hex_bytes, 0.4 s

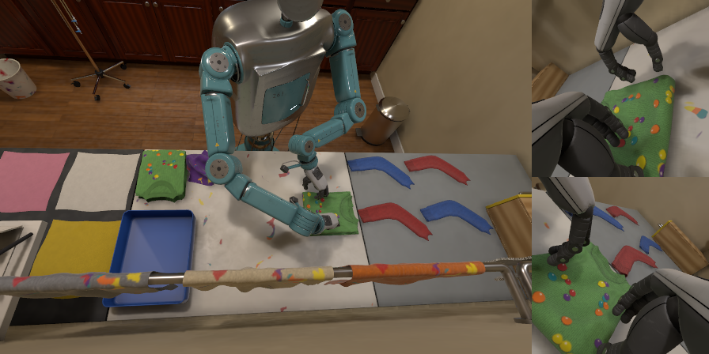R 274 834 227, 6 100 1, 98 -6 20, 39, tips 15 20 125, 21 73 125, 4 73 125. L 254 836 365, 4 100 -3, -77 5 64, 38, tips 15 -20 124, 21 -73 126, 4 -73 125. Base. Camera 905, 8 89 45, 100 -9 0

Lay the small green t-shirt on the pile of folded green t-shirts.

8027768667FF8007E29A180080080080080080080080080087A83184C80F7F76AF9B0800800800800800800800800800800800800
